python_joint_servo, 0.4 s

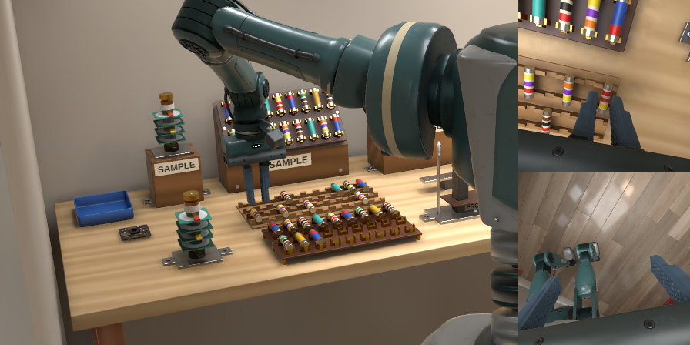R joints -6 118 27 128 124 -87 46, 306 -294 289, 0 0 -100, 0 -100 0, 110. L joints 14 108 -51 92 111 -55 30, 280 606 58, 0 -2 -100, -71 71 -1, 17. Torso joints 374. Base. Camera -1017 -179 648, 81 48 -34, 49 -87 -7
right.servo_j([-0.108, 2.063, 0.477, 2.236, 2.165, -1.520, 0.797])
right.gripper.move(0.110)
left.servo_j([0.247, 1.891, -0.889, 1.610, 1.945, -0.964, 0.516])
left.gripper.move(0.017)
torso.move(0.374)
base.move(0.000, 0.000, 0.000)

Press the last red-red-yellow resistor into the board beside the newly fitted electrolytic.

right.servo_j([-0.109, 2.064, 0.477, 2.236, 2.165, -1.520, 0.797])
left.servo_j([0.231, 1.831, -0.867, 1.541, 1.914, -0.975, 0.500])
